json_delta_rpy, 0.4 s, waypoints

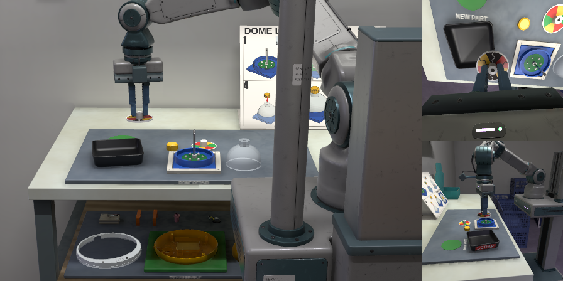R 501 410 139, -1 0 -100, 13 -99 0, 17. Base. Camera -1091 332 627, 94 -5 -33, -5 -100 1

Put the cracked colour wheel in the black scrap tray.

{"arm": {"position": {"x": 12.9, "y": 61.4, "z": -49.0}, "rotation": {"roll": 0.4, "pitch": -0.5, "yaw": 0.0}, "grip": 0.00}}
